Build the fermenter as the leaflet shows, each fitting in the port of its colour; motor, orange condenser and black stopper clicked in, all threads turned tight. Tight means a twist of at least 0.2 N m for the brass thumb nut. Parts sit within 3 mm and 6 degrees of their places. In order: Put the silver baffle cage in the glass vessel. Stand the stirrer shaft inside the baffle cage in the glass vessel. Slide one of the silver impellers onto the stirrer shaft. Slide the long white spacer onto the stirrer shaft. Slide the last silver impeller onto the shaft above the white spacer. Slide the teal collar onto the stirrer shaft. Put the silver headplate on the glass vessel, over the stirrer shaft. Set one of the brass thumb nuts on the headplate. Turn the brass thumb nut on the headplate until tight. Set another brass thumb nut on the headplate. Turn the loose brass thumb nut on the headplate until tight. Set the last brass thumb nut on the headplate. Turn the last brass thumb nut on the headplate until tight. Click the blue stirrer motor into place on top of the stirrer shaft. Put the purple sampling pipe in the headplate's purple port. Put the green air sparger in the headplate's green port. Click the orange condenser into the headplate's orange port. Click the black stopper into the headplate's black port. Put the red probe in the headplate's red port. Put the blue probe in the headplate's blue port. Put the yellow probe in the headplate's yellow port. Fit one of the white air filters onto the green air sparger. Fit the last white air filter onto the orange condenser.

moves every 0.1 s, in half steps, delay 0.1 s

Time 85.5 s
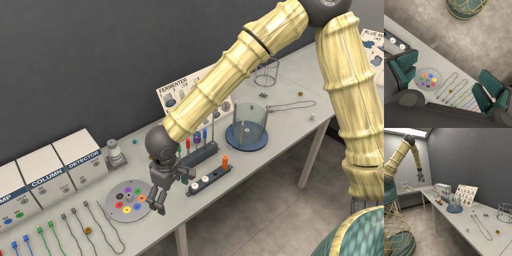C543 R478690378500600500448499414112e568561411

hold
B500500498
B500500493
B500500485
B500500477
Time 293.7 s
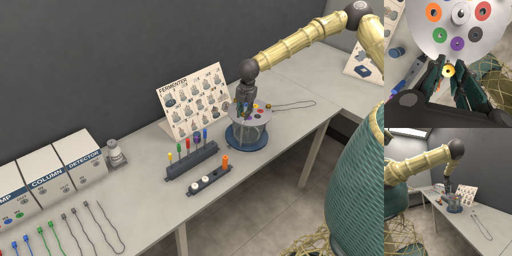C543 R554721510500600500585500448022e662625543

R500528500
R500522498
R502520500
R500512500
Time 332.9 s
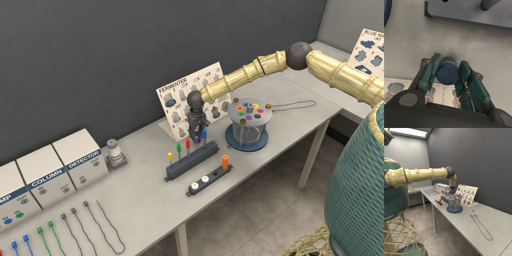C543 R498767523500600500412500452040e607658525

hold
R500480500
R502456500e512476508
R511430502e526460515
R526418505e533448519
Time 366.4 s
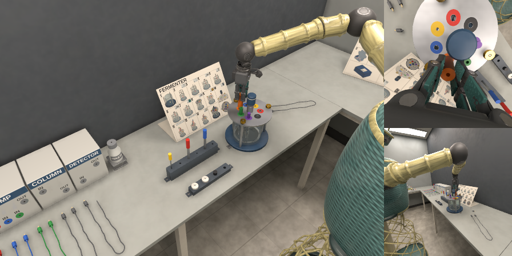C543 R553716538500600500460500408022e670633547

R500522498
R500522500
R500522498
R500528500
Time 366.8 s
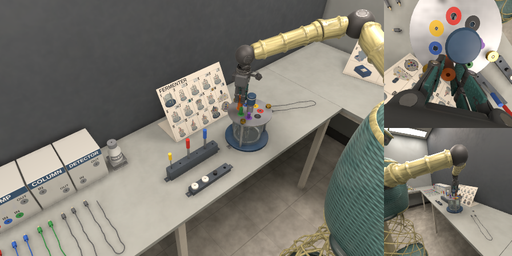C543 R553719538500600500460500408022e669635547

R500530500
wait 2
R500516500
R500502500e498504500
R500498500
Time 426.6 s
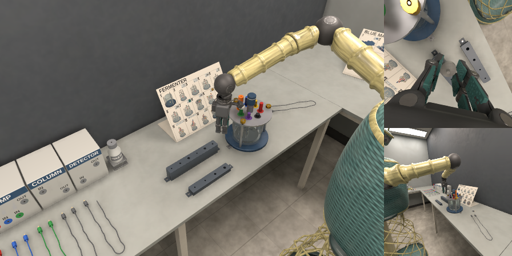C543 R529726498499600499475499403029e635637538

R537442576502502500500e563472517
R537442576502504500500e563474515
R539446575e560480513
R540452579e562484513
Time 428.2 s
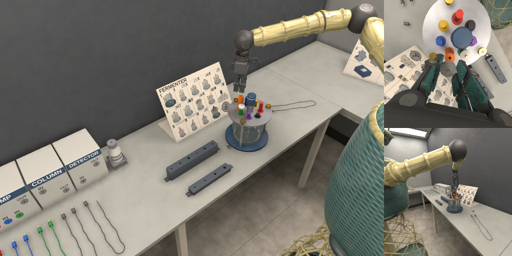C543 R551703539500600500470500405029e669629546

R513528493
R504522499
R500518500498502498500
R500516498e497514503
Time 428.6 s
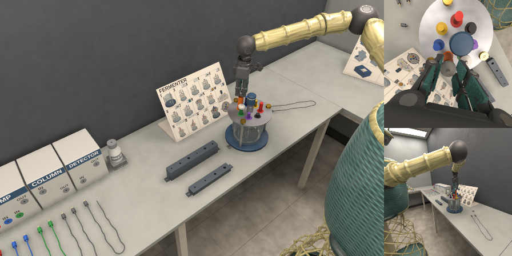C543 R553709538500600500470500405029e671630546

R500510498500500500500
hold
hold
R500510500
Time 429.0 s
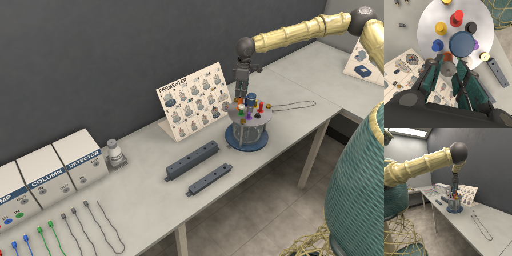C543 R553711538500600499470499405029e670632546

R500518500
R500516500
hold
hold
R498506500
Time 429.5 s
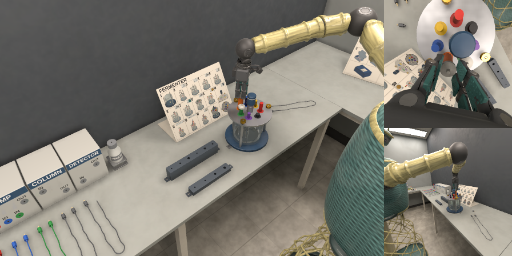C543 R553712538500600500470500405029e670632547

R498502500500500500510
R500500500
hold
hold
R500494498
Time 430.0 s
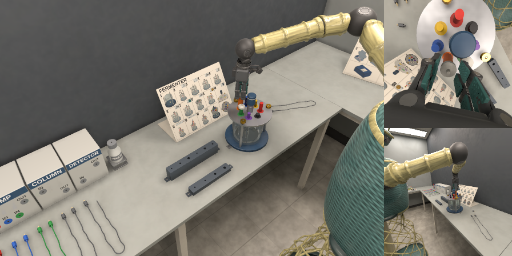C543 R553712538500600499470500405039e670632546

R498474498e504492499
R500448498500500500540e505482497
R507428494500500500540e517470494
R517420486500500500540e521462491
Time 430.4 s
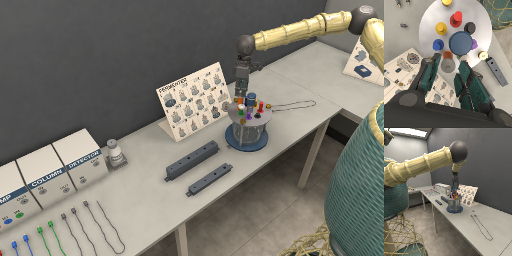C543 R553706538500600500470500405040e671630546

R525414476e531460491
R532416470e533460491
R532424470e533464491
R532434470e528468490
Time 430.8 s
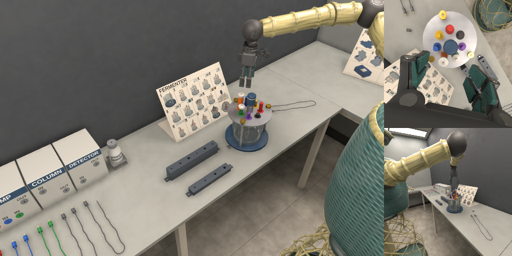C543 R558688533499600500470500405080e677622544

R524450478e523474491
R517464484e513484495
R508482492e506494499
hold
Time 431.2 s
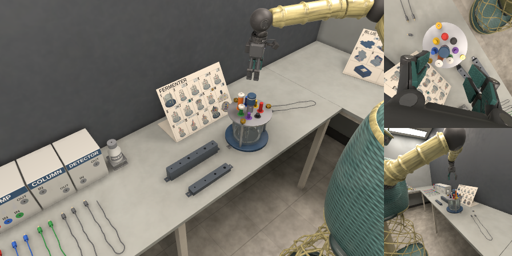C543 R564676528500600500470500405080e683616542

hold
hold
hold
hold
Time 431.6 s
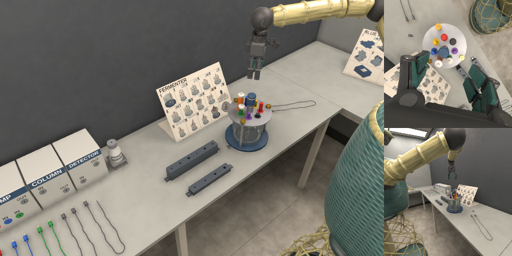C543 R564676528500600500470500405080e683616542

hold
hold
hold
hold
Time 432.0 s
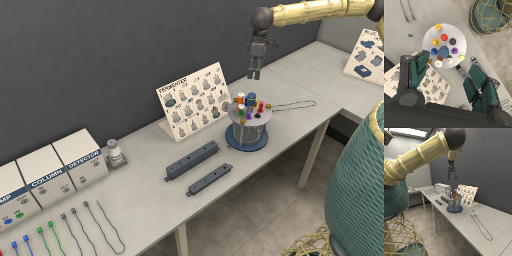C543 R564676528500600500470500405080e683616542

hold
hold
hold
hold
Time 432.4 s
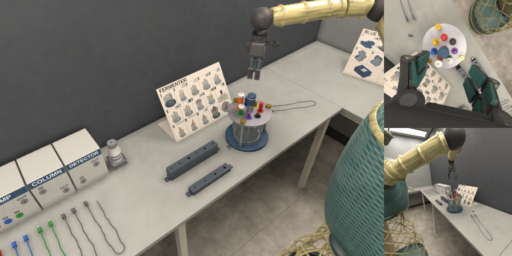C543 R564676528500600500470500405080e683616542

done
